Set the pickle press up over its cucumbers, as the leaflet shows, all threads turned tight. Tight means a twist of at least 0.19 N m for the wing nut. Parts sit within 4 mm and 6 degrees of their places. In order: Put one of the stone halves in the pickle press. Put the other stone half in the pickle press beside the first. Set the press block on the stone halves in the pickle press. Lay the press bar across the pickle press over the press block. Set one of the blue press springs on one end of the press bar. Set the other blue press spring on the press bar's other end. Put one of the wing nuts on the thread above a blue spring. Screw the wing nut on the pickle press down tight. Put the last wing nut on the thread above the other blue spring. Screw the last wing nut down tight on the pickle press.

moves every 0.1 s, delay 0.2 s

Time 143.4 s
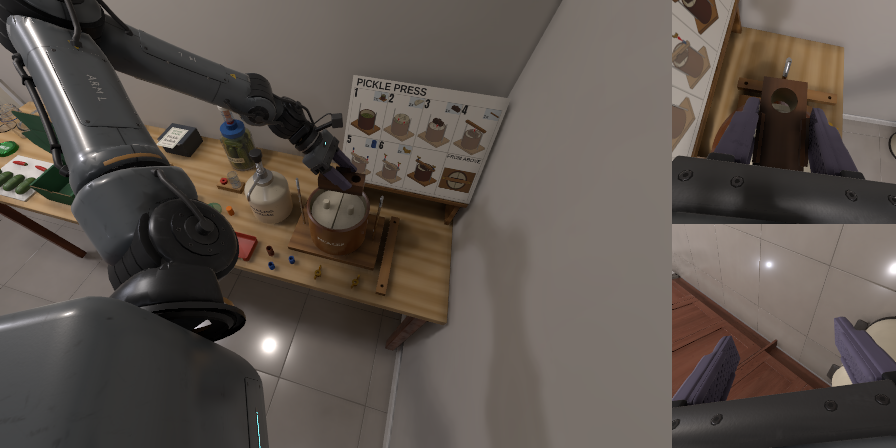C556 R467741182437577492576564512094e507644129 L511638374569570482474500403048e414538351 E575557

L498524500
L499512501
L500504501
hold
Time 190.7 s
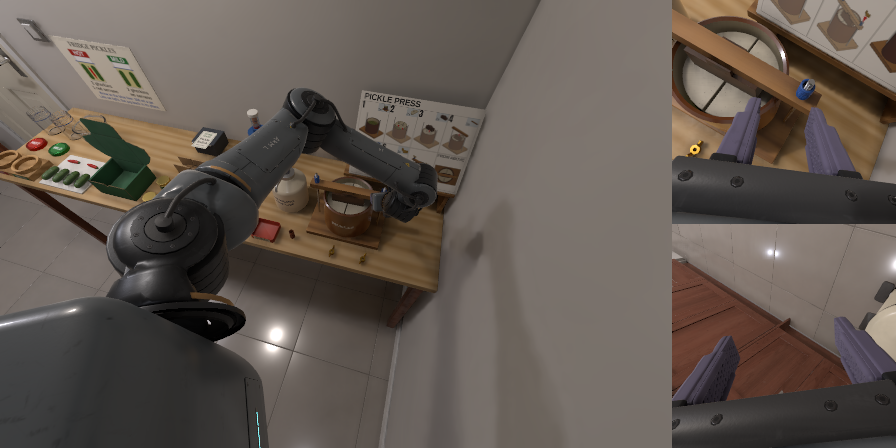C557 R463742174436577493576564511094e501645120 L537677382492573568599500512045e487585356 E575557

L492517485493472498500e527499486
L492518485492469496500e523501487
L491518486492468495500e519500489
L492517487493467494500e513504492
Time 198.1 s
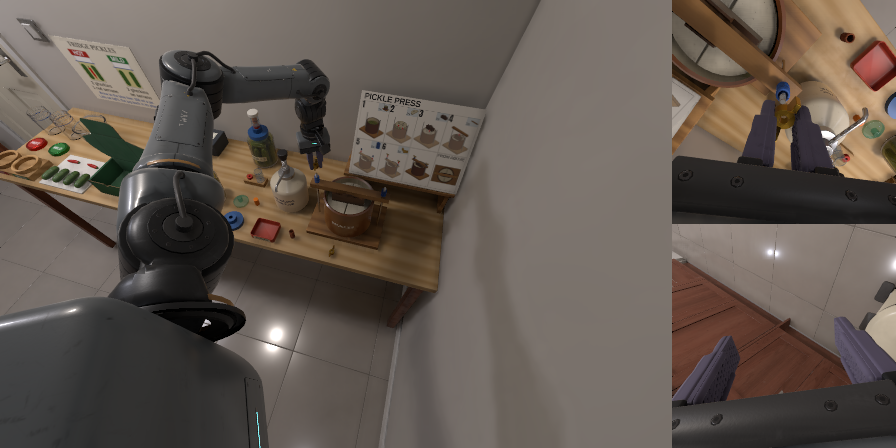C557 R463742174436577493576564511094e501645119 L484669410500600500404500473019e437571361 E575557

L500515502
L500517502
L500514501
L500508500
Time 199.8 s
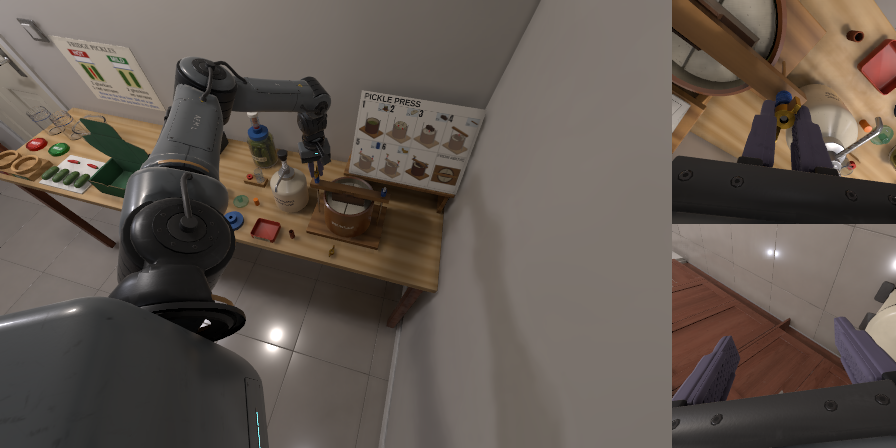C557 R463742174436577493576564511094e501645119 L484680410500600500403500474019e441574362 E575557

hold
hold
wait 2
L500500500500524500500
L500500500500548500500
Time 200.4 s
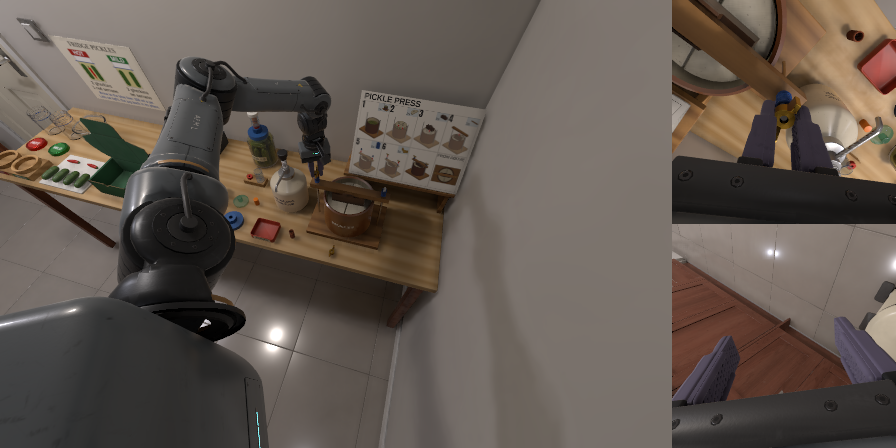C557 R463742174436577493576564511094e501645119 L484679411500600501403500474019e441574362 E575557

L499500500500556500500
L499500500500557500510
L499500500500557500505
L499500500500557501500
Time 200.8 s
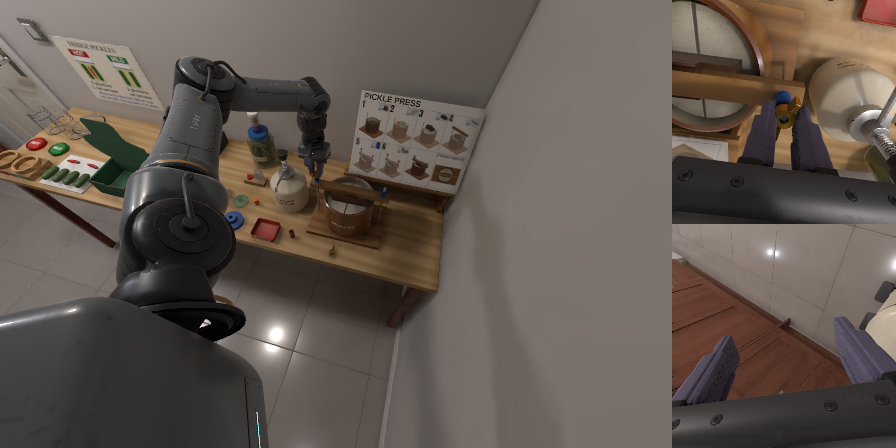C557 R463742174436577493576564511094e501645119 L484679411500600501409500541019e441574362 E575557

L500500500500557501500
L501500500500557500500
L500500500500557500500
L500500501500557500500
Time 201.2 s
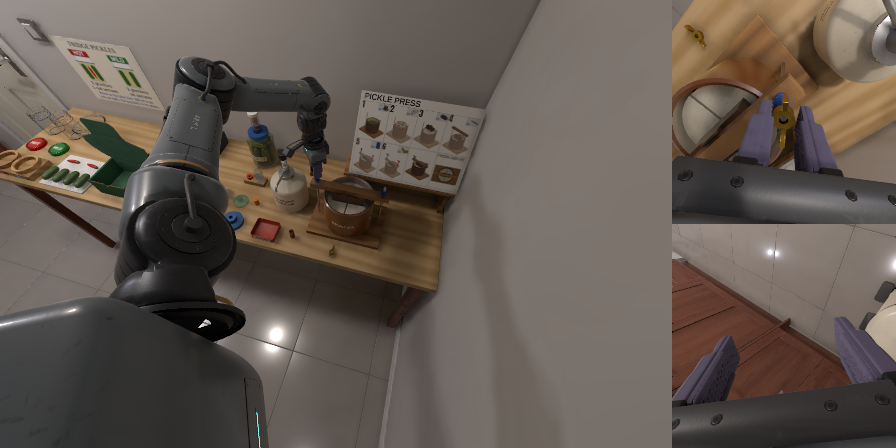C557 R463742174436577493576564511094e501645119 L483680411500600501473499596024e441574362 E575557

L500500500500557500500
L500500500500556501500
L500500500500557501500
L500500500500557500500
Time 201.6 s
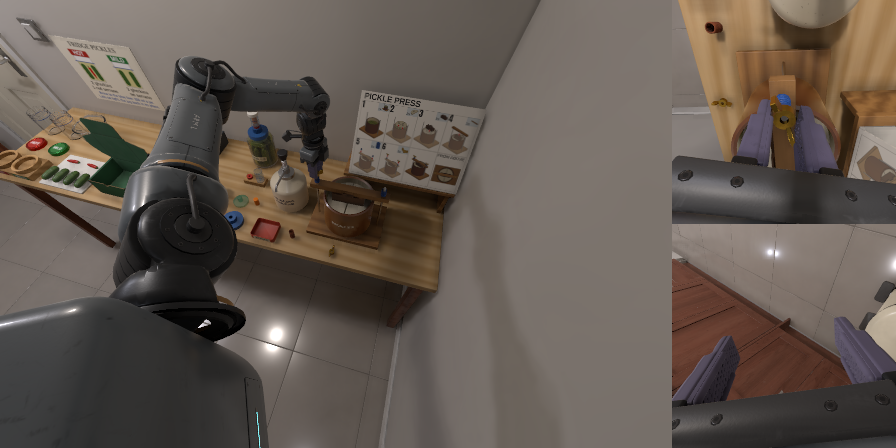C557 R463742174436577493576564511094e501645119 L483680411500600500556500583025e441574362 E575557

L500500500500557500500
L500500500500557500500
L500500500500557500500
L500500500500557500500
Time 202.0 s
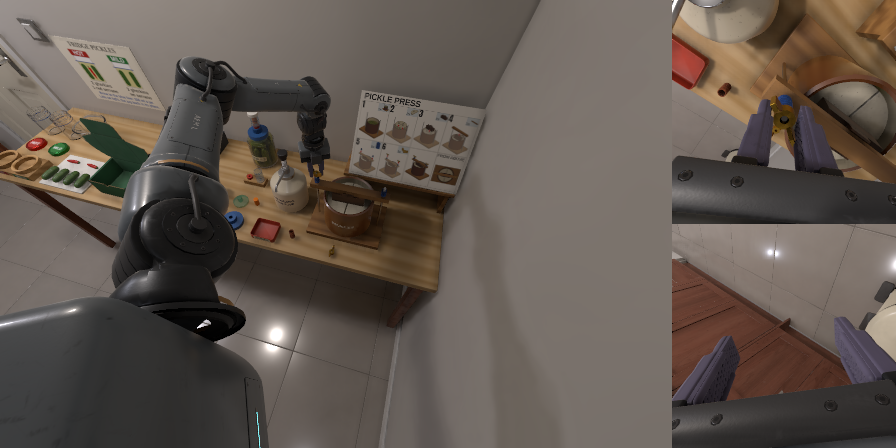C557 R463742174436577493576564511094e501645119 L483680411500600500599500510025e441574362 E575557

L500500500500557500500
L500500499500557500500
L500500499500557500500
L499500500500549500535
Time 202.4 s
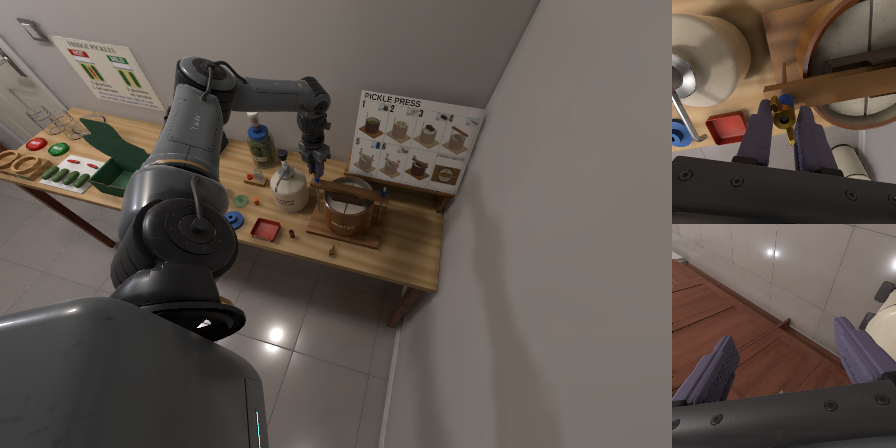C557 R463742174436577493576564511094e501645119 L484680411500600500572500431025e441574362 E575557

L499500500500509500500
L499500500500465500500
L500500500500445500500
L501500500500442500500
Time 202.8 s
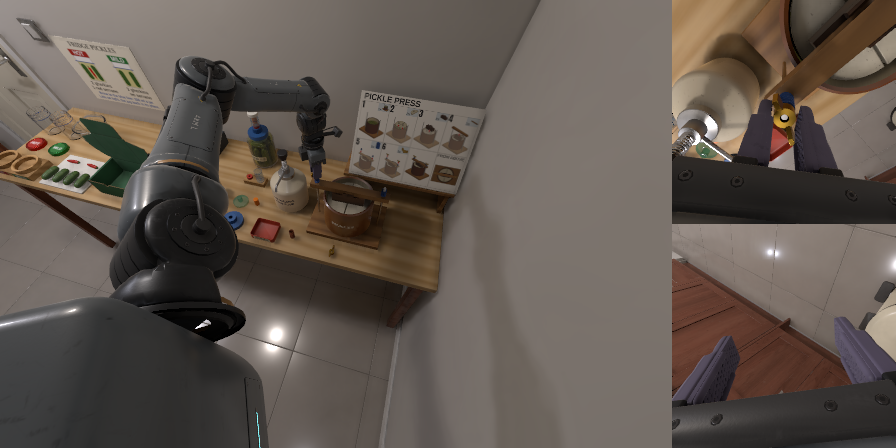C557 R463742174436577493576564511094e501645119 L483680411500600500543500410024e441574362 E575557

L501500500500442500500
L500500500500442500500
L500500500500442500500
L500500500500442500500
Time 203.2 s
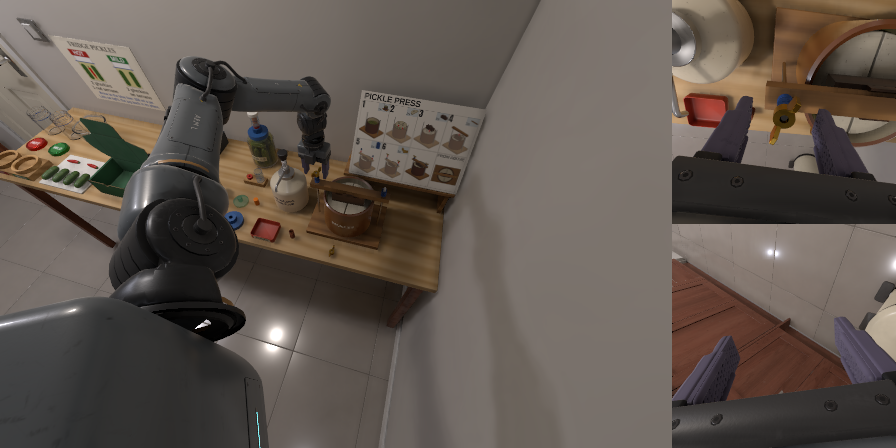C557 R463742174436577493576564511094e501645119 L484680411500600500597500476060e441574362 E575557

L500500500500442500500
L500500500500443500500
L500500500500443500500
L500500500500442500465
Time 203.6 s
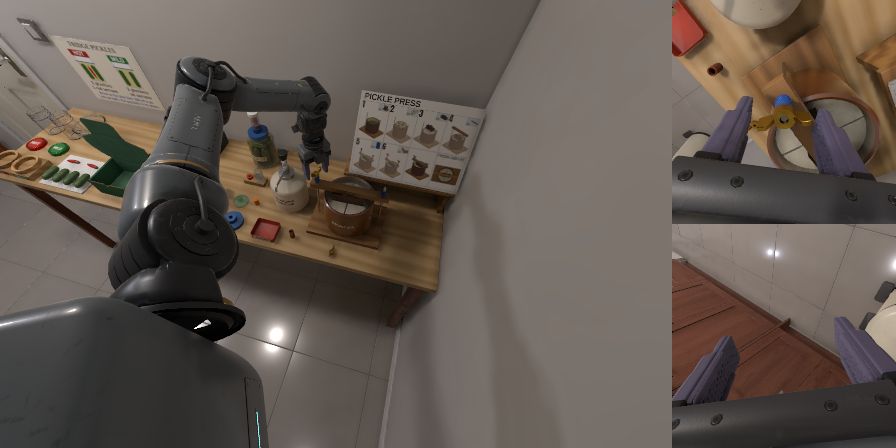C557 R463742174436577493576564511094e501645119 L483680411500600500580500560060e441574362 E575557

L500500500500442499500
L500500500500446499500
L500500500500465500500
L500500500500489500500
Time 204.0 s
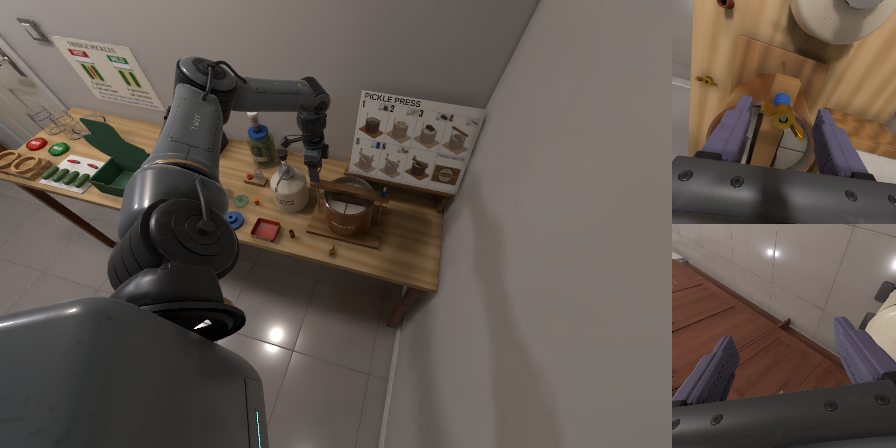C557 R463742174436577493576564511094e501645119 L483680411500600500505500600060e441574362 E575557

L500500500500520500500
L499500500500546501500
L500500500500557501500
L500500500500559500500
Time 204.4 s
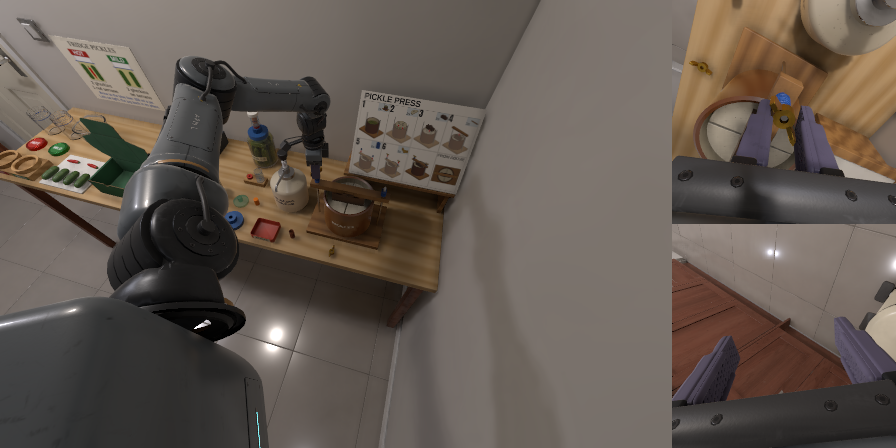C557 R463742174436577493576564511094e501645119 L484680411500600500507500600025e441574362 E575557

L500500500500559500500
L500500500500559500500
L500500500500559500500
L500500500500559500500
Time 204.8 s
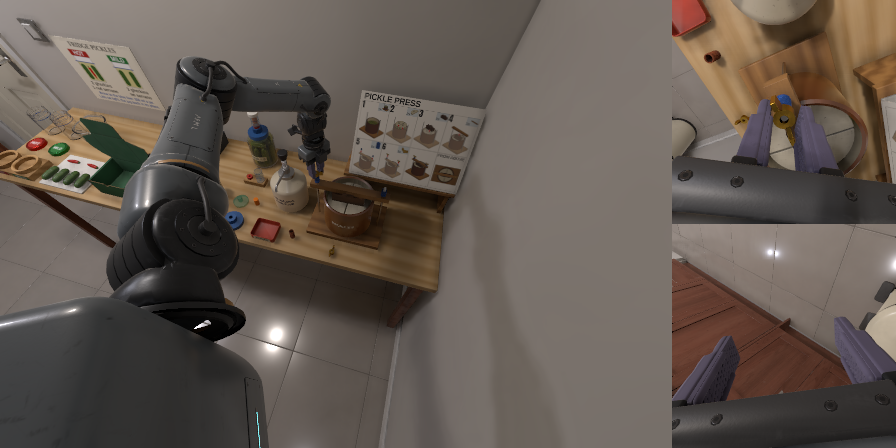C557 R463742174436577493576564511094e501645119 L484680411500600500582500557025e441574362 E575557

L500500500500559500500
L500500500500559500500
L500499500500558500500
L500499500500558500500
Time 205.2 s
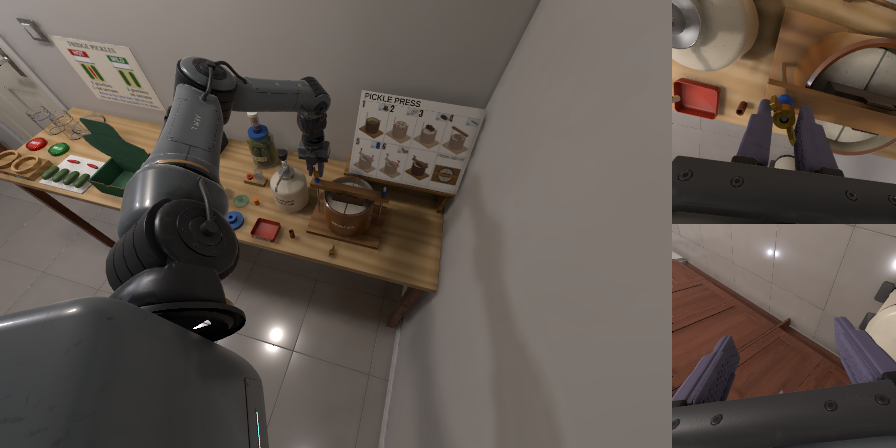C557 R463742174436577493576564511094e501645119 L484680411500600500596500470025e441574362 E575557

L499500500500559500500
L499500500500551500535
L500500500500509500500
L500500500500465500500
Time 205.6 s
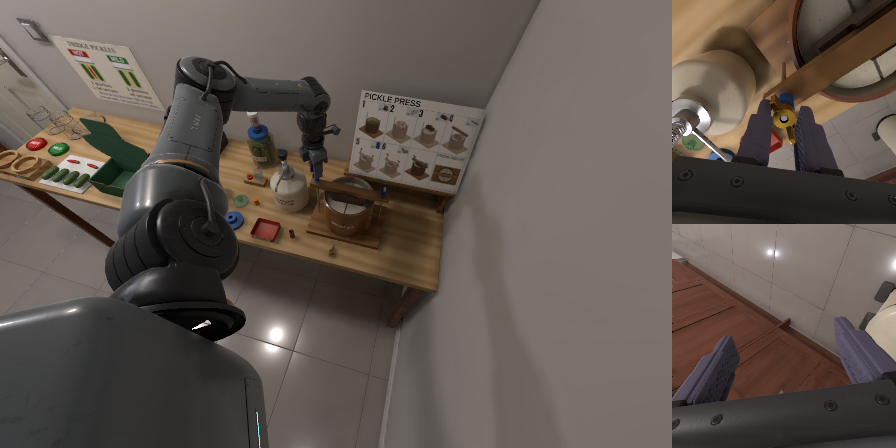C557 R463742174436577493576564511094e501645119 L484680411500600500538500408025e441574362 E575557

L500500500500446500500
L500500500500442500500
L500500500500442500500
L500500500500442500500
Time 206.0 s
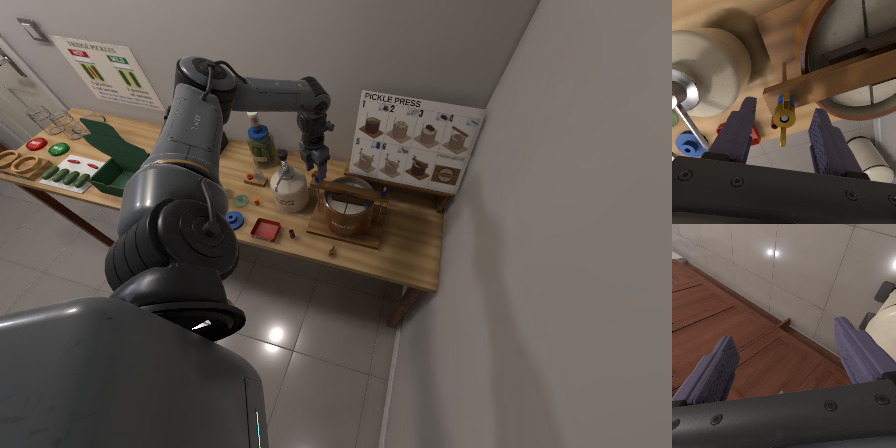C557 R463742174436577493576564511094e501645119 L484680411500600500577500437059e441574362 E575557

L500500500500442500500
L500500500500442500500
L500500500500442500500
L500500500500442500500
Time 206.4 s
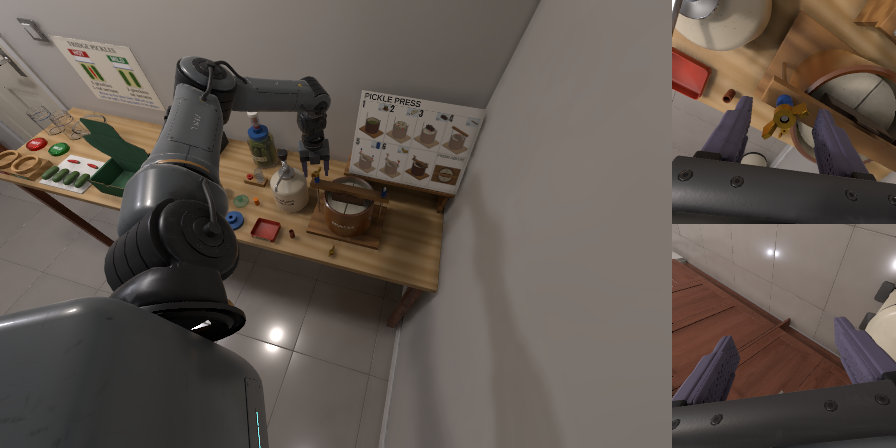C557 R463742174436577493576564511094e501645119 L483680411500600500598500520060e441574362 E575557

L500500500500443500500
L500500500500443500465
L500500500500442500500
L500500500500445500500
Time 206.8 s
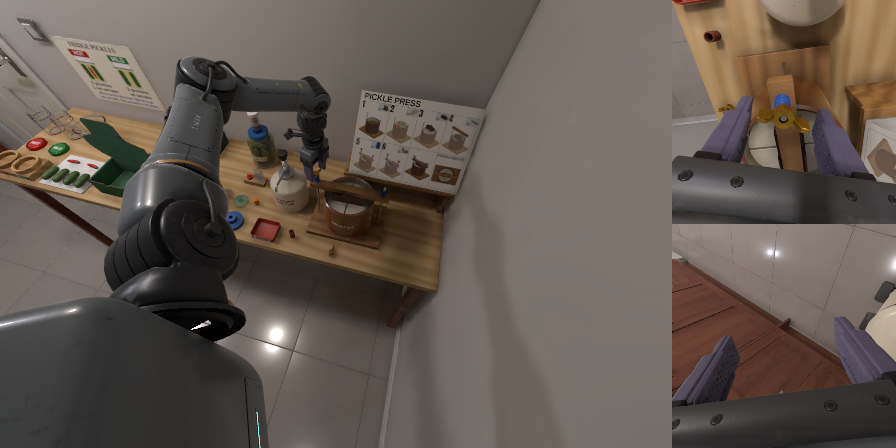C557 R463742174436577493576564511094e501645119 L483680411500600500547500589060e441574362 E575557

L500500500500465500500
L500500500500486500500
L500500500500496500500
hold
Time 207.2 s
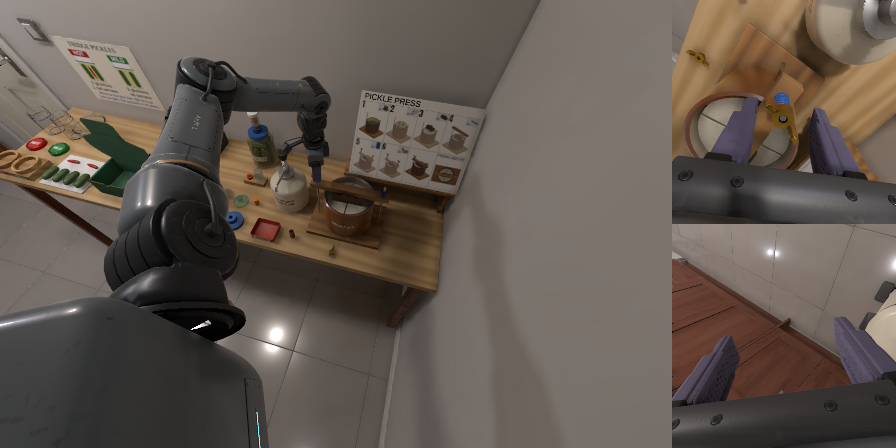C557 R463742174436577493576564511094e501645119 L483680411500600500484500599043e441574362 E575557

hold
hold
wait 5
L499499501500524500500
L499499501500549500500
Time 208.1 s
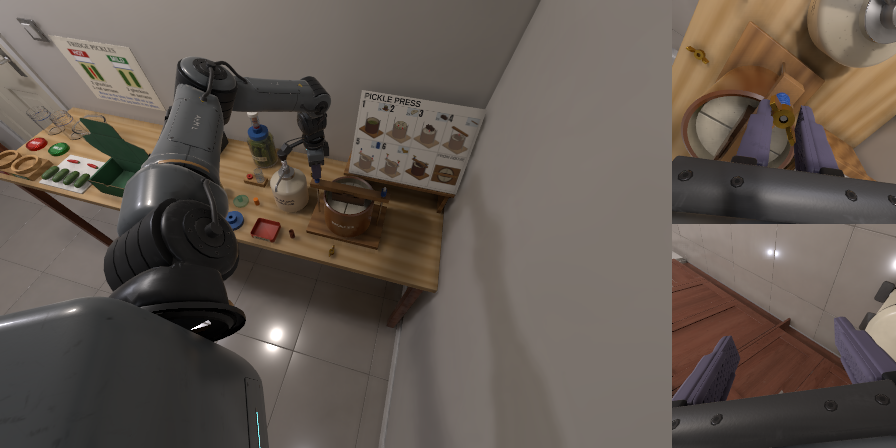C557 R463742174436577493576564511094e501645119 L483680411500600500482500598025e441574362 E575557

L499499501501558500500
L499500501500559500500
L499500501500559500500
L500500500500559500500
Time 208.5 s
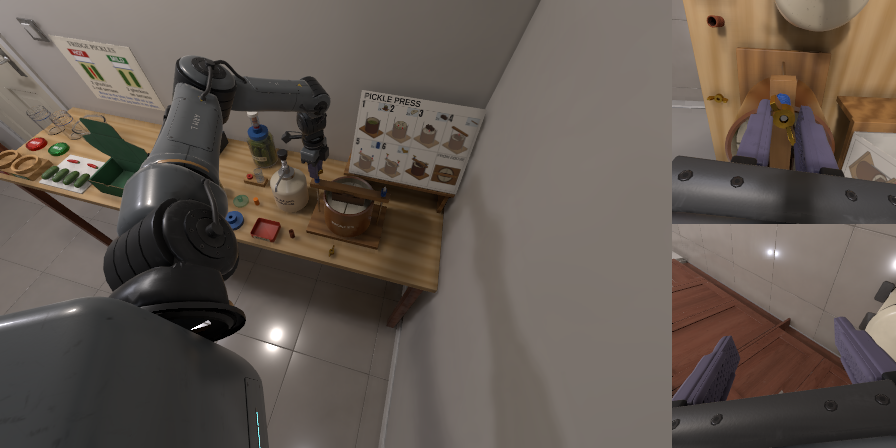C558 R463742174436577493576564511094e501645120 L483679411500600500550500587025e441574362 E575557

L500500500501559500500
L500500500500559500500
L500500500500558501500
L500500500500558501497
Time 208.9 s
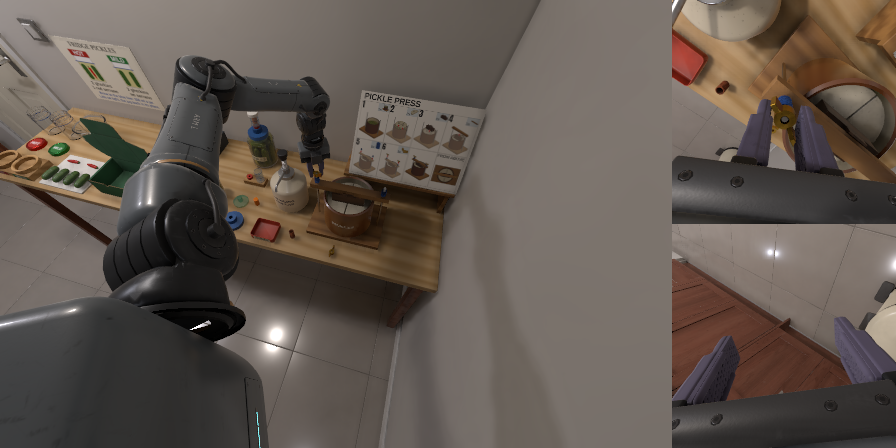C557 R463742174436577493576564511094e501645119 L483680411500600500599500515025e441574362 E575557

L500500499500559500490
L499500499500559500490
L499500500500559500500
L499500501500550500540
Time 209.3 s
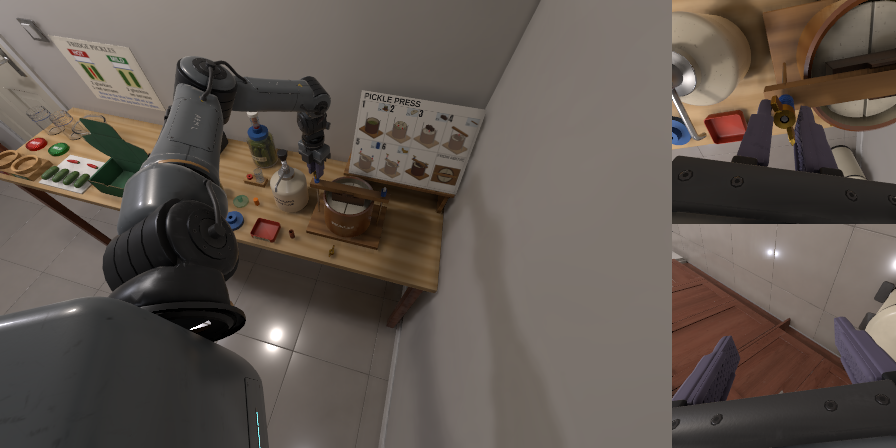C557 R463742174436577493576564511094e501645119 L484680411500600500573500432020e441574362 E575557

L499500501500509500500
L499500501500465500500
L499500501500445500500
L499500501500441500500
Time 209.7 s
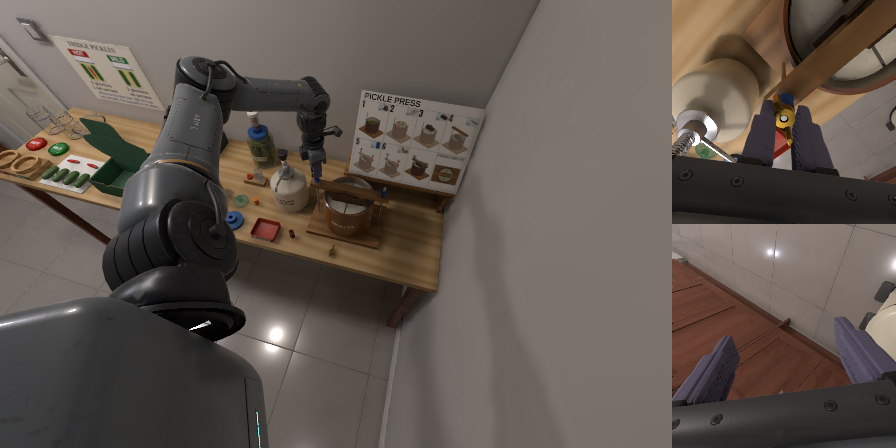C557 R463742174436577493576564511094e501645119 L484680411500600500543500410020e441574362 E575557

L500500500500441500500
L500500500500442500500
L500500500500442500500
L500499500500442500500
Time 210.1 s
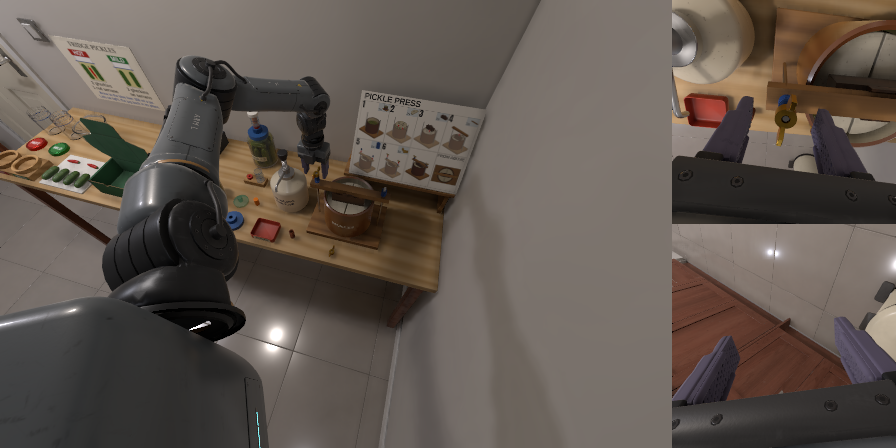C557 R463742174436577493576564511094e501645119 L483680411500600500597500476060e441574362 E575557

L501499500500442500500
L500500500500442500500
L500501499500442500500
L500500499500442500465
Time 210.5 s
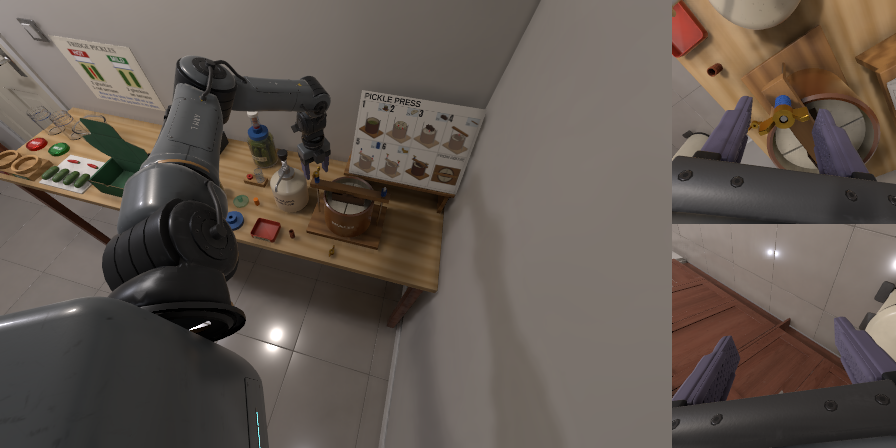C557 R463742174436577493576564511094e501645119 L483679411500600500580500560060e441574362 E575557

L500500500500442500500
L499500501500446500500
L500500500500465500500
L500500499500490500500
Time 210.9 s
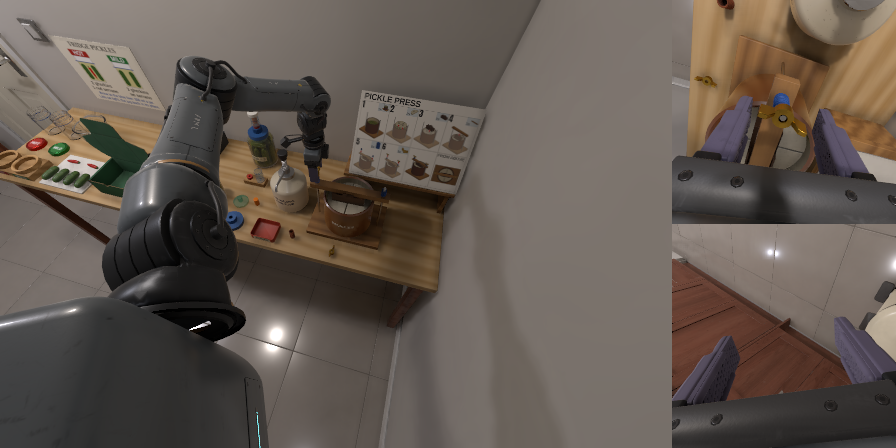C557 R463742174436577493576564511094e501645119 L483679411500600500504500600060e441574362 E575557

L500500501500521499500
L500500502500546500500
L500500501501557500500
L500499501500559500500
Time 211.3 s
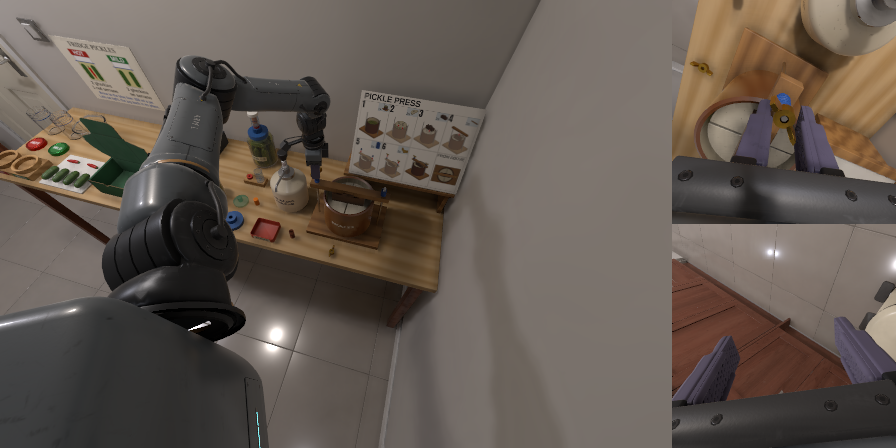C557 R463742174436577493576564511094e501645119 L483680411500600500507500600026e441574362 E575557

L500499501500559500500
L500500501501559500500
L500500501501559500500
L500500500500558501497
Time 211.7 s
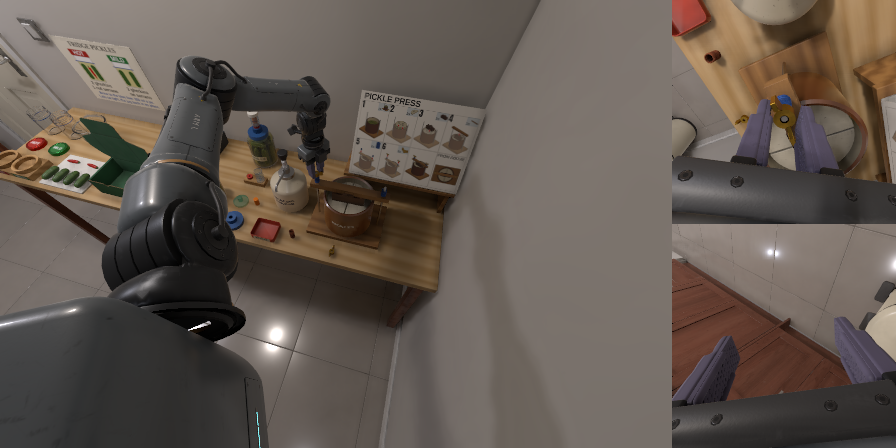C558 R463742174436577493576564511094e501645119 L483680411500600500583500556026e441574362 E575557

L500500500500558501509
L500500500500559500500
L499500500500559500500
L499500500500559500500
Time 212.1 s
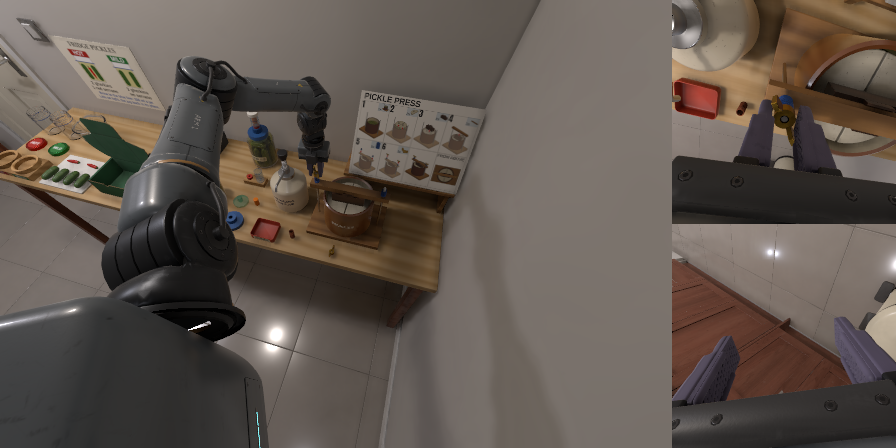C557 R463742174436577493576564511094e501645119 L483680411500600501596500471023e441574362 E575557

L499499500500559501500
L499500500500551501535
L499500500500509500500
L500500500500465499500
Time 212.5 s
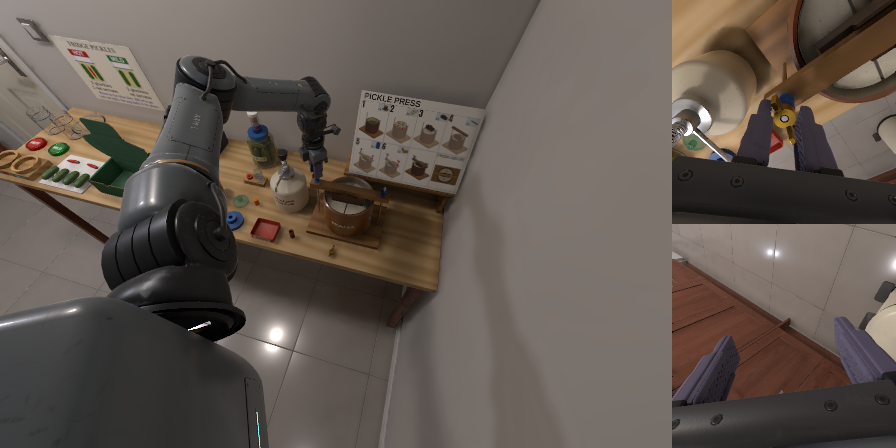C557 R463742174436577493576564511094e501645119 L483679411500600501538501408032e441574362 E575557

L500500500500446500500
L500500500500442500500
L501500500500442499500
L500500500500442499500
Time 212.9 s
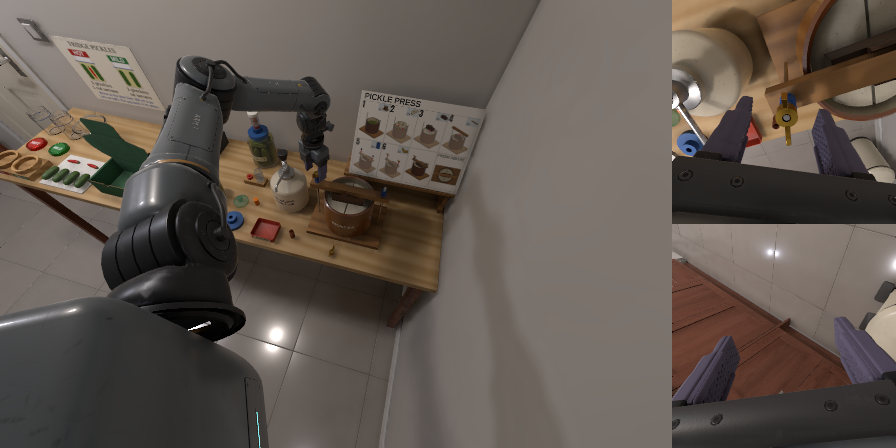C557 R463742174436577493576564511094e501645119 L483680411500600501577501437060e441574362 E575557

L500500500500442500500
L500499500500442500500
L501499500500442500500
L500500500500442500500
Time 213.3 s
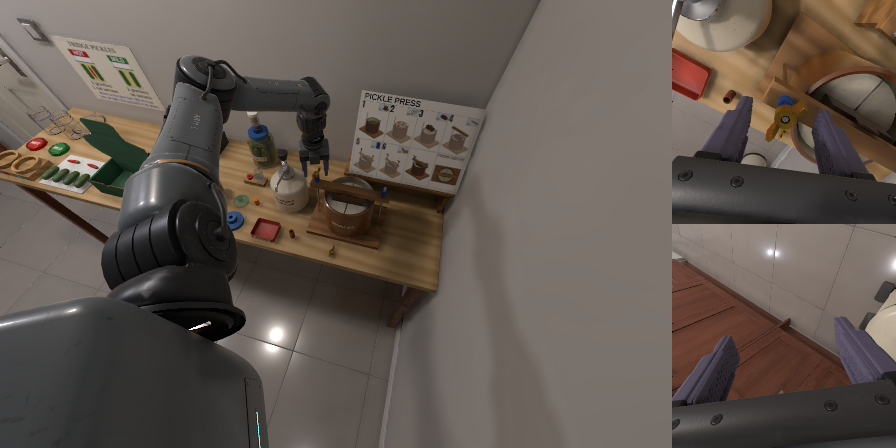C557 R463742174436577493576564511094e501645119 L483680411500600501598500520060e441574362 E575557

L500501499500442499500
L499500499500442499465
L500500500500442500500
L500500501500446500500
